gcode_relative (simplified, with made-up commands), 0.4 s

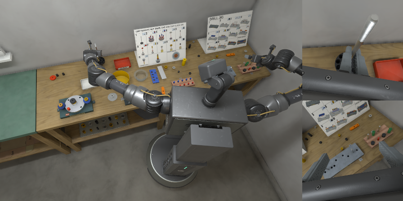R 527 -419 352, 77 -7 -64, -9 -100 0, 110. L 646 743 153, 76 5 -65, 6 -100 0, 7. Base. Camera -361 281 1244, 48 -1 -88, 7 -100 4

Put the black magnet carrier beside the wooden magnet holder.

T2 G91 G1 X-7.6 Y-86.1 Z30.8 A0.4 B0.0 C-7.9 S0.3
